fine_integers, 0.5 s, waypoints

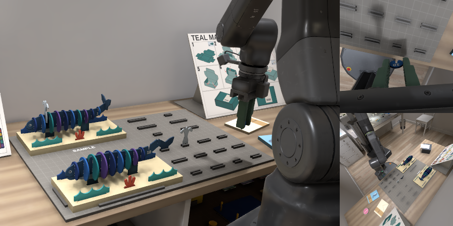R 372 -258 125, 0 0 -100, 16 -99 0, 22. Base. Camera -161 562 487, 65 -67 -35, -69 -72 9
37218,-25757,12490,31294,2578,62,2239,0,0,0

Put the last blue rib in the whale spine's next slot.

39332,-19404,19185,30236,8602,-38,1661,-5,12,0
